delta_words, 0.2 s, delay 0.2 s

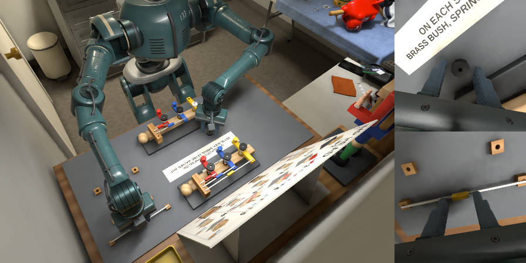R -157 790 236, 1 100 0, 82 0 57, 39. L 67 805 599, 1 100 0, -96 1 27, 41. Base. Camera 1699, 2 80 59, 100 -2 0

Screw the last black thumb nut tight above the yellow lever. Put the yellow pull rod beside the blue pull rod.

R down 10 tipaway 0 L down 11 tipaway 0 B500500500
